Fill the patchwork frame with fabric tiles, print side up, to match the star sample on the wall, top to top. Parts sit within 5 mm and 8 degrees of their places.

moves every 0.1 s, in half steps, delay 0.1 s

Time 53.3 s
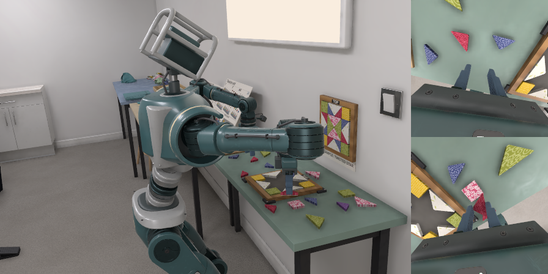C517 R561646544500600500495500400028e557576468 L539646645501600500536500407039e488579695

R495508577502408501500e539502579 L447524608500494500500
R495514577502408501500e534508581 L455524592502494501500
R495518575500412500500e529508581 L462524573
R497520565500422500500e522508568 L476520547502496501500
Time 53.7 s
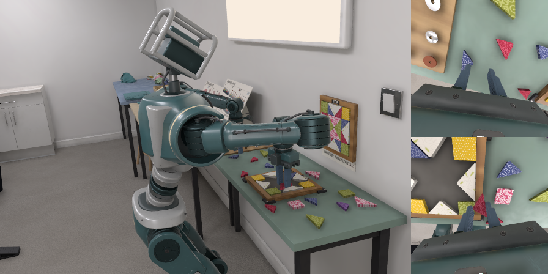C517 R560647560500600500554500416028e566576486 L529650665501600500540500409039e463582700

R497520552503438499500 L489514524
R499516532503460499500 L497506507
R499510515500480500500
R500506504 L500500500
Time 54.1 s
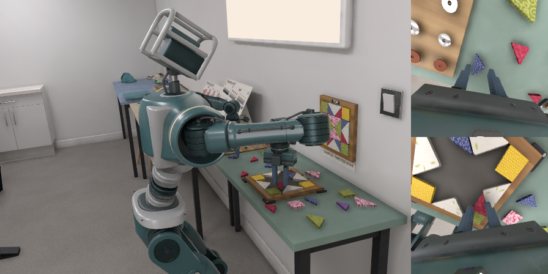C517 R559652571500600500587500451028e569578498 L525654672501600501542501409039e457583700

R500502500
hold
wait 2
R498502499
R499504497 L500502500
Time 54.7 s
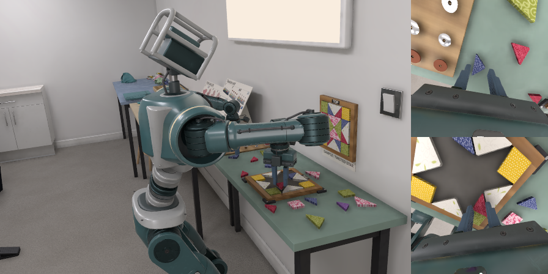C517 R559652572500600500588500452028e569579499 L525654672501600501542501409039e457583700

R499508497 L500508500497500501500
R498512499 L500516500
R501510498 L500520500
R501506496 L500518500
